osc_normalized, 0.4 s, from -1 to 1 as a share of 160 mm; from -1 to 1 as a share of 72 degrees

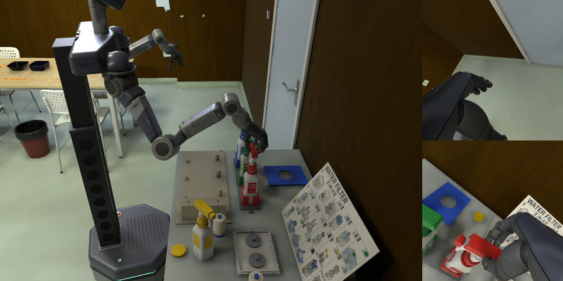R 557 -436 271, -5 2 -100, 98 -21 -6, 18, tips 15 29 124, 25 62 125, 6 63 124, -10 43 56, -22 42 51. L 412 499 313, 0 0 -100, -79 -62 0, 96, tips 15 12 123, 21 -106 124, 4 -106 125, -13 -107 122, -28 -104 102. Base. Camera 104 -1419 986, 23 82 -53, 96 -27 0

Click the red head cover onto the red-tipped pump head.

[0.001, 0.001, -0.078, -0.001, -0.003, -0.001, 0.94, 0.000, 0.000, 0.000, 0.000, 0.000, 0.000, 0.000, 0.000, 0.000, 0.000, 0.000, 0.000, 0.000, 0.000, 0.000, 0.000, 0.000, 0.000, 0.000, 0.000, 0.000, -1.00, 0.000, 0.000, 0.000, 0.000, 0.000, 0.000, 0.000, 0.000, 0.000, 0.000, 0.000, 0.000, 0.000, 0.000, 0.000, 0.000, 0.000, 0.000]
